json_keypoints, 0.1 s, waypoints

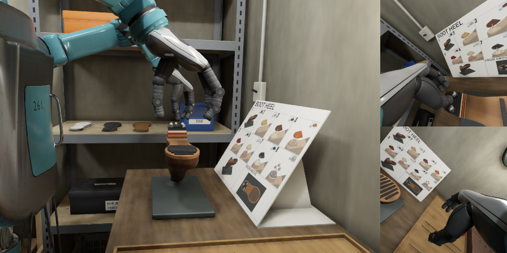R 414 -230 267, 0 0 -100, 100 -10 0, 69, tips 15 5 124, 21 89 126, 4 89 125. L 482 107 222, 0 0 -100, -78 -63 0, 20, tips 15 -30 124, 24 -65 125, 6 -64 125. Base. Camera 308 -702 314, 24 96 -15, 97 -24 2
{"right": {"points": [413.9, -229.8, 387.3, 369.8, -225.6, 267.2, 458.5, -234.4, 267.4], "thumb": [15.3, 4.5, 124.2], "index": [20.7, 88.8, 125.6], "middle": [3.7, 88.7, 125.4]}, "left": {"points": [481.7, 108.0, 342.4, 466.4, 95.0, 222.4, 497.3, 120.0, 222.4], "thumb": [15.2, -29.5, 124.2], "index": [24.2, -64.7, 125.1], "middle": [6.4, -63.6, 124.8]}, "base": [0.0, 0.0, 0.000]}

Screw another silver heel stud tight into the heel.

{"right": {"points": [415.0, -229.5, 387.1, 369.9, -225.7, 267.2, 459.5, -233.6, 267.0], "thumb": [15.8, 4.3, 124.2], "index": [20.7, 89.0, 125.6], "middle": [3.8, 88.0, 125.5]}, "left": {"points": [483.2, 99.0, 340.8, 482.1, 80.4, 220.7, 483.8, 118.9, 220.9], "thumb": [15.4, -29.5, 124.0], "index": [24.2, -64.8, 125.1], "middle": [6.4, -63.8, 124.9]}, "base": [0.0, 0.2, 0.000]}
